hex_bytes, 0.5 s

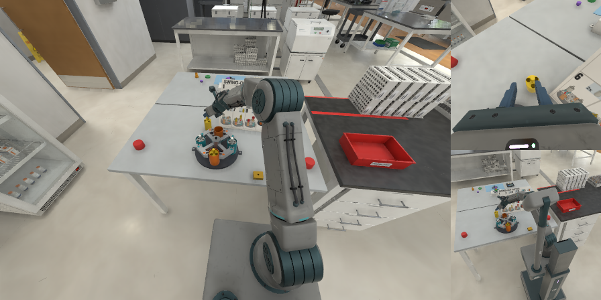R -98 531 722, -49 71 51, 73 1 69, 38. Base. Head 6 50. Camera 689, 0 77 64, 100 0 0

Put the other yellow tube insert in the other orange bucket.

87988F8CC7BA7DC840A7E800800800800800
